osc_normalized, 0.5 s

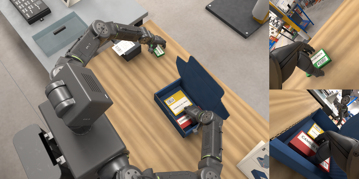R 510 -66 830, 0 0 -100, 0 100 0, 51, tips 13 8 105, 17 71 105, 3 71 105, -10 71 102, -23 74 92. L 629 376 823, -1 -1 -100, -100 9 1, 69, tips 13 1 105, 18 -80 105, 4 -80 105, -11 -81 102, -23 -81 89. Base. Camera 89 -294 2034, 21 39 -90, 84 -54 -4

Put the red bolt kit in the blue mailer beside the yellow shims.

[0.000, 0.002, -0.010, 0.000, 0.000, 0.000, 0.11, 0.000, 0.000, 0.000, 0.000, 0.000, 0.000, 0.000, 0.000, 0.000, 0.000, 0.000, 0.000, 0.000, 0.000, 0.000, -0.002, -0.001, -0.014, 0.000, 0.000, 0.000, -0.70, 0.000, 0.000, 0.000, 0.000, 0.000, 0.000, 0.000, 0.000, 0.000, 0.000, 0.000, 0.000, 0.000, 0.000, 0.000, 0.000, 0.000, 0.000]
